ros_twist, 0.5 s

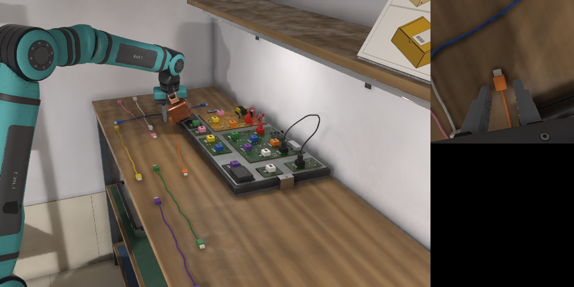R 818 222 16, 12 19 -97, 83 -56 0, 30. Base. Camera -136 -1011 616, 63 66 -41, 72 -69 -1

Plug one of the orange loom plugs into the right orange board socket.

twist: {linear: {x: 0.000, y: 0.000, z: 0.001}, angular: {x: 0.00, y: 0.00, z: 0.00}}
gripper: {position: 0.000}
cmd_vel: {linear: {x: 0.000, y: 0.000}, angular: {z: 0.000}}
